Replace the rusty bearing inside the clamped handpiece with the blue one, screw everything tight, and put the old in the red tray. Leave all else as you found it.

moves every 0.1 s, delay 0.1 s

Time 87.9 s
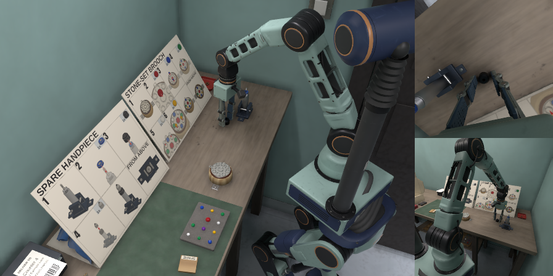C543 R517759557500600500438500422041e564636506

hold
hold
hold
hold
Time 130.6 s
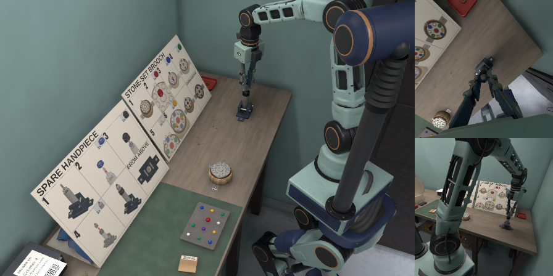C543 R537729573500600500581500559020e593629513

hold
R500499500500506500500
R500499500500518500500
R500500500500533500500
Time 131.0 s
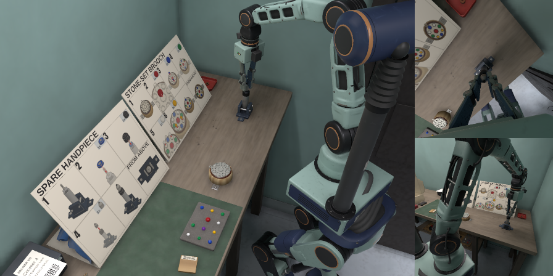C543 R537729573500600500583500556019e593629513

R500500500500545500500
R500500500500553500500
R500500500500555500500
R499500499500556500500
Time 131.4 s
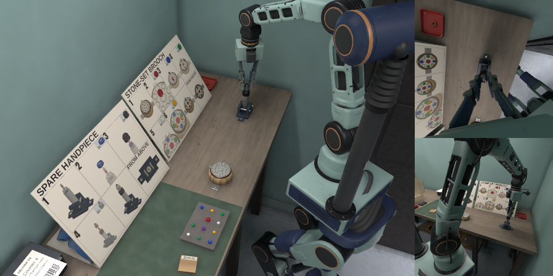C543 R537729573500600500600500498019e591629512

R499500500500555501500
R499500500500556501500
R499500500500555500500
R498500500500555501500
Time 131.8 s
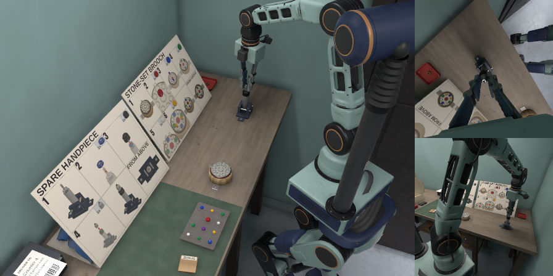C543 R537729573500600500565500424019e590628510

R498500500500555501500
R498500501500556501500
R498500501500555501500
R498500501500555500500
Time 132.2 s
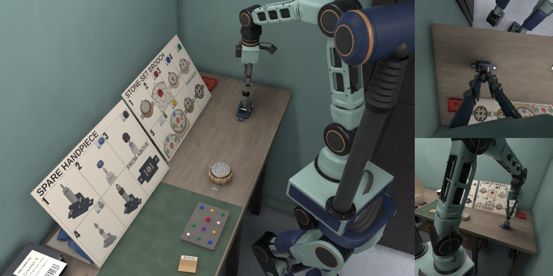C543 R537729572500600500487500401019e588628509

R498500501500556500500
R498500502500556501500
R498500502501555501500
R499500502501556501500
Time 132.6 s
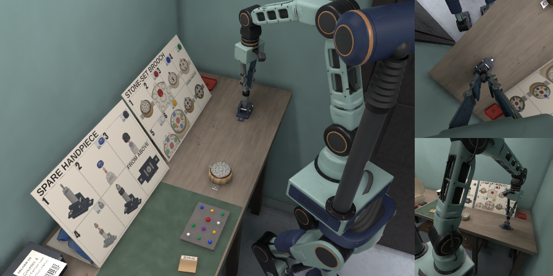C543 R537730572501600499418500442019e586628508

R499500502501556501500
R499500503500556500500
R499500503500556500500
R500500502501556500500
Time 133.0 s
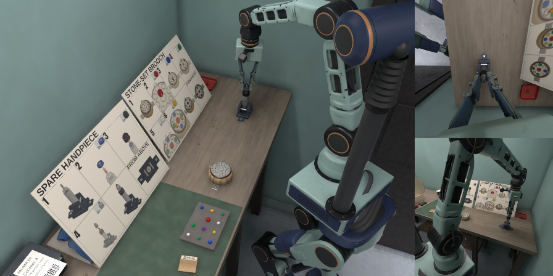C543 R537730572500600499402501522019e585629507

R500500502501555500500
R500500502501556500500
R501500502501556500500
R501500502501556500500
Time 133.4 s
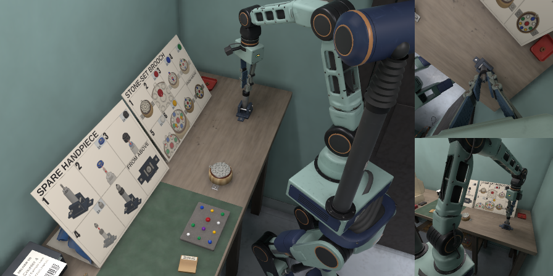C543 R537730572500600499451501587019e583629505

R501500502501556500500
R501500501500555500500
R501500501500555500500
R501500501501547500500
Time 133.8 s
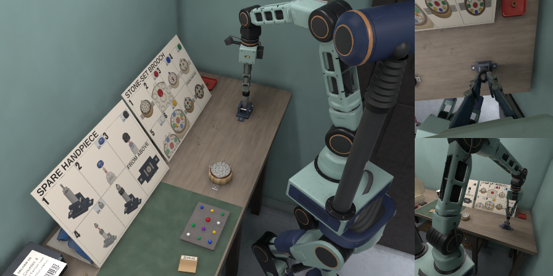C543 R536730572500600499531501595019e581629504

R501500501500531500500
R501500500500520500500
R501500500500516499500e492501494
R500500500500510499500
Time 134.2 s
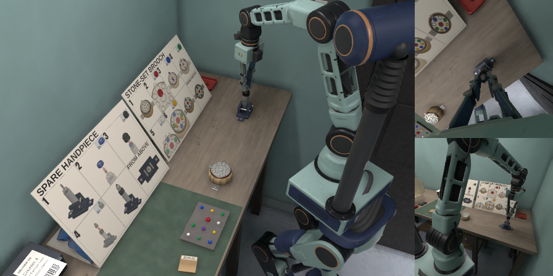C543 R537730573500600500575500566019e580629503

hold
hold
R501500500500500500511
hold
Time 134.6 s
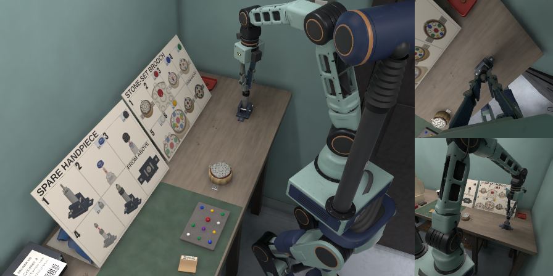C543 R537730573500600500581500559019e578629502

hold
hold
R499500500500498500500
R499500500500489500500
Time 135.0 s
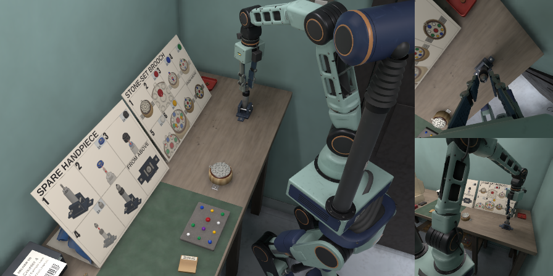C543 R537730573500600500581500559030e578629502

R500500500500477500500
R500500500500462500500
R500500500500451500500
R500500500501445500500
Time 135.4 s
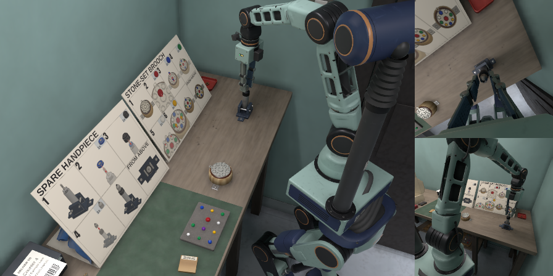C543 R537730573500600500557500582030e579629503

R500500500501444500500
R500499500500444500500
R500500500500445500500
R500500500500445500500
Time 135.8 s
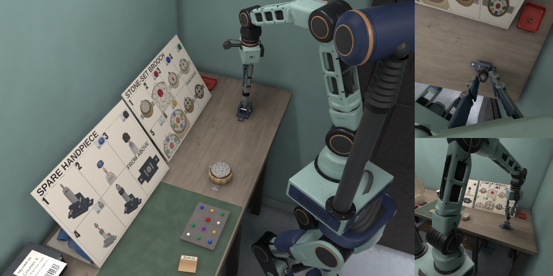C543 R537730573500600500478500597030e581629504

R500500500500444499500
R500500500500444499500
R500500500500445500500
R500500500500444500500
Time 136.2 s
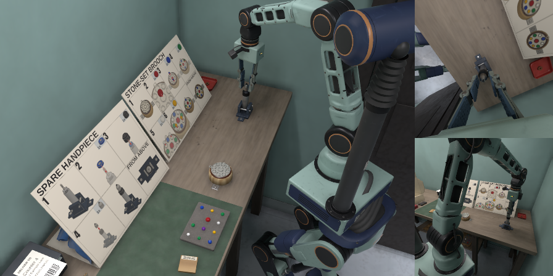C543 R537730573500600500413500549030e583628505

R500500500500445500500
R500500500500444500500
R500500500500445500500
R500500500500445499500
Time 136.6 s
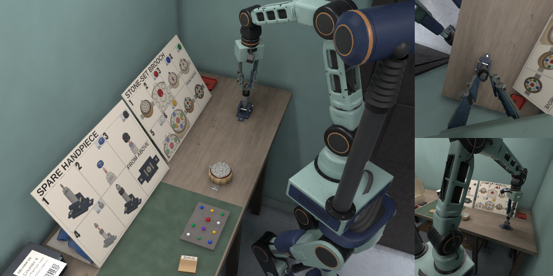C543 R537730573500600500405500468030e585628507

R500500500500445499500
R500500500500444500500
R500500500500445500500
R500500500500445500500
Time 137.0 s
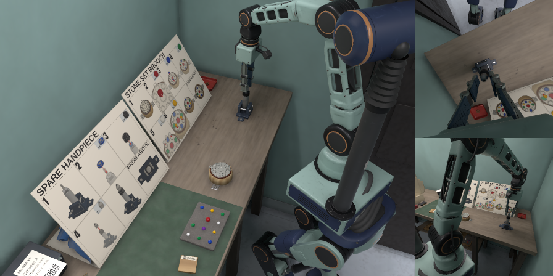C543 R537730573500600500460500408030e587628508

R500500500500445500500
R500500500500444500500e501500500
R500500500500444500500
R499500499500444500500
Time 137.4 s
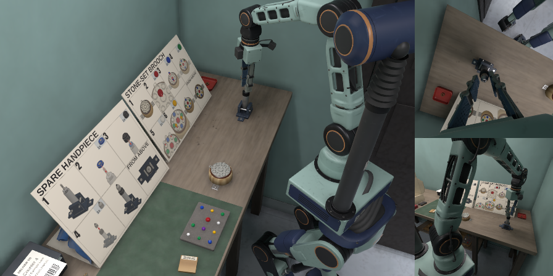C543 R537730573500600500541500409030e588628509

R500501500500444500500
R500501500501445500500
R500500500501445500500
R501499500500445500500
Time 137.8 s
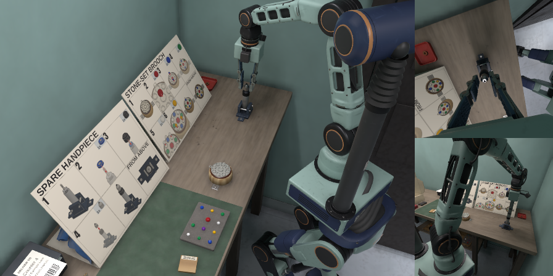C543 R537730573500600500595500469030e589628510

R500500500500446500500
R500500500500458500500
R500500500500472500500
R500500500500480500470e505501505
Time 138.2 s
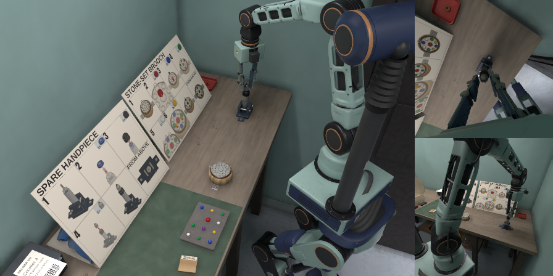C543 R537730573500600500591500542030e591629511

R500500500500488500500
hold
hold
R499500500500500500500e503500503
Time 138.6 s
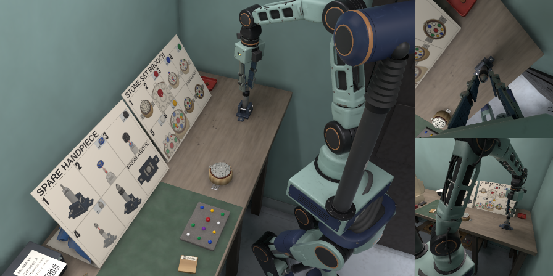C543 R537730573500600500581500559030e592629513

R500500500
hold
hold
hold
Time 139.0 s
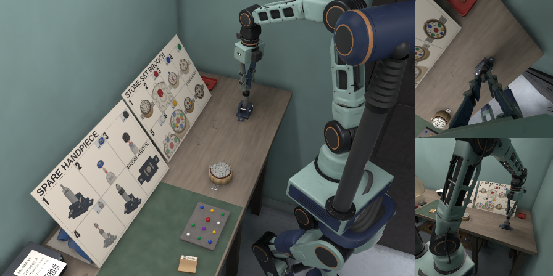C543 R537730573500600500581500559019e593629513

R500500500500508500500
R500500500500520500500
R500500500500534500500
R500500500500546500500
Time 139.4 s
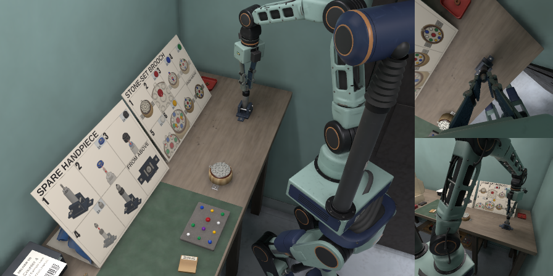C543 R537730573500600500588500548019e593629513

R500500500500553500500
R500500500500554500500
R499500500500554500500
R499500500500554500500
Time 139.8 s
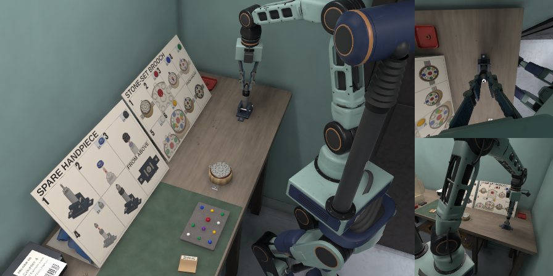C543 R537730573500600500597500476019e591628512

R499500500500553501500
R499500500500554501500
R499500500500554500500
R499500501500553500500
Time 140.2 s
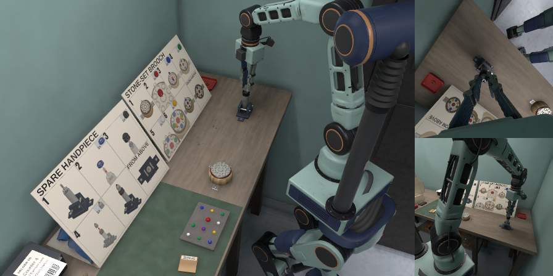C543 R537730572500600500549500413019e589628510

R499500501500554501500
R499500501500554501500
R498500501500554500500
R498500501500554500500
